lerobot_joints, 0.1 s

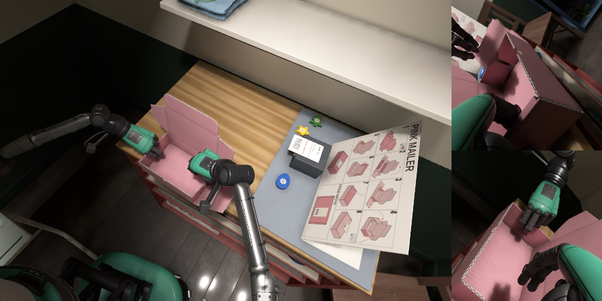R joints 106 72 -91 104 117 -59 -52, 517 -237 971, 18 2 -98, 27 96 6, 34, tips 15 22 124, 24 71 125, 6 71 125, -10 40 65, -21 39 60. L joints 76 28 -66 83 93 -62 -67, 573 -11 887, 33 -14 -93, 25 97 -5, 3, tips 14 -44 121, 23 -62 124, 5 -63 123, -10 -43 56, -22 -41 51. Torso joints 207. Base. Camera 250 -365 1640, 49 12 -87, 33 -94 6
{"right_j1.pos": 105.6, "right_j2.pos": 72.3, "right_j3.pos": -91.0, "right_j4.pos": 103.6, "right_j5.pos": 116.6, "right_j6.pos": -59.2, "right_j7.pos": -51.5, "right_grip.pos": 36, "right_thumb_x.pos": 15.2, "right_thumb_y.pos": 22.1, "right_thumb_z.pos": 123.8, "right_index_x.pos": 23.9, "right_index_y.pos": 71.0, "right_index_z.pos": 125.3, "right_middle_x.pos": 6.4, "right_middle_y.pos": 71.5, "right_middle_z.pos": 125.5, "right_ring_x.pos": -9.8, "right_ring_y.pos": 39.8, "right_ring_z.pos": 65.4, "right_little_x.pos": -21.4, "right_little_y.pos": 38.6, "right_little_z.pos": 59.8, "left_j1.pos": 76.3, "left_j2.pos": 28.4, "left_j3.pos": -65.6, "left_j4.pos": 82.8, "left_j5.pos": 92.9, "left_j6.pos": -61.9, "left_j7.pos": -67.0, "left_grip.pos": 3, "left_thumb_x.pos": 13.7, "left_thumb_y.pos": -44.4, "left_thumb_z.pos": 121.4, "left_index_x.pos": 22.8, "left_index_y.pos": -62.5, "left_index_z.pos": 123.9, "left_middle_x.pos": 5.2, "left_middle_y.pos": -62.7, "left_middle_z.pos": 123.2, "left_ring_x.pos": -10.0, "left_ring_y.pos": -42.9, "left_ring_z.pos": 56.0, "left_little_x.pos": -21.8, "left_little_y.pos": -41.4, "left_little_z.pos": 50.7, "t1.pos": 207.1, "forward.pos": 0.0, "left.pos": 0.0, "turn_left.pos": 0.0}

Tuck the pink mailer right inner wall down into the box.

{"right_j1.pos": 102.6, "right_j2.pos": 78.1, "right_j3.pos": -86.9, "right_j4.pos": 95.8, "right_j5.pos": 131.6, "right_j6.pos": -67.5, "right_j7.pos": -63.7, "right_grip.pos": 35, "right_thumb_x.pos": 15.2, "right_thumb_y.pos": 22.1, "right_thumb_z.pos": 124.8, "right_index_x.pos": 24.1, "right_index_y.pos": 70.7, "right_index_z.pos": 125.4, "right_middle_x.pos": 6.3, "right_middle_y.pos": 72.2, "right_middle_z.pos": 125.3, "right_ring_x.pos": -9.8, "right_ring_y.pos": 40.1, "right_ring_z.pos": 65.5, "right_little_x.pos": -21.2, "right_little_y.pos": 38.6, "right_little_z.pos": 59.6, "left_j1.pos": 76.0, "left_j2.pos": 28.0, "left_j3.pos": -66.2, "left_j4.pos": 81.9, "left_j5.pos": 92.7, "left_j6.pos": -62.0, "left_j7.pos": -67.3, "left_grip.pos": 1, "left_thumb_x.pos": 19.8, "left_thumb_y.pos": -72.2, "left_thumb_z.pos": 105.7, "left_index_x.pos": 21.1, "left_index_y.pos": -49.4, "left_index_z.pos": 119.3, "left_middle_x.pos": 5.1, "left_middle_y.pos": -49.6, "left_middle_z.pos": 118.0, "left_ring_x.pos": -10.4, "left_ring_y.pos": -42.3, "left_ring_z.pos": 56.2, "left_little_x.pos": -21.4, "left_little_y.pos": -41.4, "left_little_z.pos": 50.7, "t1.pos": 206.6, "forward.pos": 0.0, "left.pos": -0.1, "turn_left.pos": 0.0}
